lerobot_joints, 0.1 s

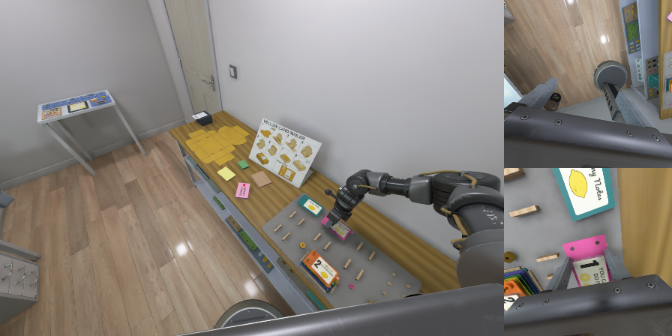R joints 64 52 -104 82 -54 -11 -95, 459 -439 64, 0 0 -100, 55 -84 0, 60. L joints -1 134 11 122 -71 41 134, 349 468 570, 0 0 -100, 0 -100 0, 110. Torso joints 924. Base. Head -7 46. Camera 131 -10 821, 69 -9 -72, -12 -99 0
{"right_j1.pos": 63.9, "right_j2.pos": 51.7, "right_j3.pos": -103.6, "right_j4.pos": 81.9, "right_j5.pos": -53.6, "right_j6.pos": -11.1, "right_j7.pos": -94.5, "right_grip.pos": 55, "left_j1.pos": -0.8, "left_j2.pos": 133.7, "left_j3.pos": 11.4, "left_j4.pos": 121.6, "left_j5.pos": -70.5, "left_j6.pos": 41.0, "left_j7.pos": 133.9, "left_grip.pos": 100, "t1.pos": 924.2, "forward.pos": 0.0, "left.pos": 0.0, "turn_left.pos": 0.0, "pan.pos": -7.1, "tilt.pos": 45.9}

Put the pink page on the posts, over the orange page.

{"right_j1.pos": 64.4, "right_j2.pos": 54.7, "right_j3.pos": -102.6, "right_j4.pos": 95.8, "right_j5.pos": -57.4, "right_j6.pos": -17.5, "right_j7.pos": -85.5, "right_grip.pos": 53, "left_j1.pos": -0.9, "left_j2.pos": 133.7, "left_j3.pos": 11.4, "left_j4.pos": 121.5, "left_j5.pos": -70.5, "left_j6.pos": 41.0, "left_j7.pos": 133.9, "left_grip.pos": 100, "t1.pos": 924.1, "forward.pos": 0.0, "left.pos": 0.0, "turn_left.pos": 0.0, "pan.pos": -7.1, "tilt.pos": 45.9}
